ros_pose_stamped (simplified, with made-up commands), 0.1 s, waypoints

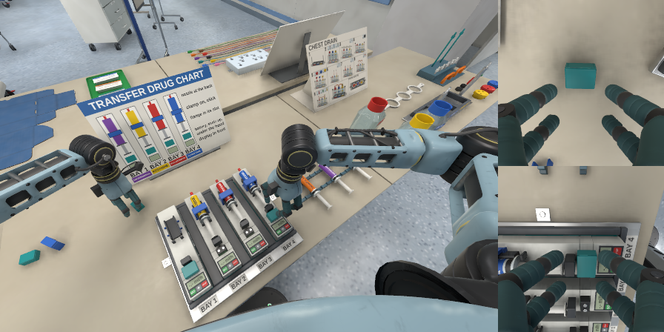R 351 -157 115, -3 7 -100, -94 -35 0, 34, tips 19 -25 131, 19 25 131, -19 24 131, -19 -24 131. L 490 294 51, -10 12 -99, -78 -63 0, 47, tips 19 32 131, 19 -32 131, -19 -32 131, -19 31 131. Base. Camera 127 -17 612, 59 -14 -79, -24 -97 0
right_pose: {position: {x: 0.3514, y: -0.1574, z: 0.1147}, orientation: {x: -0.821, y: 0.569, z: 0.033, w: 0.021}}
right_gripper: {position: 0.0337}
right_thumb: {thumb_x: 0.0188, thumb_y: -0.0250, thumb_z: 0.1312}
right_index: {index_x: 0.0186, index_y: 0.0249, index_z: 0.1313}
right_middle: {middle_x: -0.0186, middle_y: 0.0242, middle_z: 0.1308}
right_ring: {ring_x: -0.0186, ring_y: -0.0245, ring_z: 0.1310}
left_pose: {position: {x: 0.4901, y: 0.2943, z: 0.0507}, orientation: {x: -0.900, y: 0.430, z: 0.071, w: 0.031}}
left_gripper: {position: 0.0473}
left_thumb: {thumb_x: 0.0187, thumb_y: 0.0318, thumb_z: 0.1313}
left_index: {index_x: 0.0186, index_y: -0.0317, index_z: 0.1313}
left_middle: {middle_x: -0.0186, middle_y: -0.0316, middle_z: 0.1307}
left_ring: {ring_x: -0.0186, ring_y: 0.0313, ring_z: 0.1311}
base: {forward: 0.0000, left: 0.0000, turn_left: 0.000}

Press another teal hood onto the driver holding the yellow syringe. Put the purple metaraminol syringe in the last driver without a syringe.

right_pose: {position: {x: 0.3785, y: -0.2154, z: 0.1047}, orientation: {x: -0.702, y: 0.711, z: 0.020, w: 0.021}}
right_gripper: {position: 0.0335}
right_thumb: {thumb_x: 0.0188, thumb_y: -0.0249, thumb_z: 0.1313}
right_index: {index_x: 0.0186, index_y: 0.0247, index_z: 0.1313}
right_middle: {middle_x: -0.0186, middle_y: 0.0244, middle_z: 0.1307}
right_ring: {ring_x: -0.0186, ring_y: -0.0239, ring_z: 0.1312}
left_pose: {position: {x: 0.4902, y: 0.2936, z: 0.0492}, orientation: {x: -0.902, y: 0.423, z: 0.073, w: 0.032}}
left_gripper: {position: 0.0470}
left_thumb: {thumb_x: 0.0187, thumb_y: 0.0320, thumb_z: 0.1312}
left_index: {index_x: 0.0186, index_y: -0.0323, index_z: 0.1306}
left_middle: {middle_x: -0.0186, middle_y: -0.0317, middle_z: 0.1307}
left_ring: {ring_x: -0.0186, ring_y: 0.0310, ring_z: 0.1311}
base: {forward: 0.0000, left: 0.0008, turn_left: -0.002}
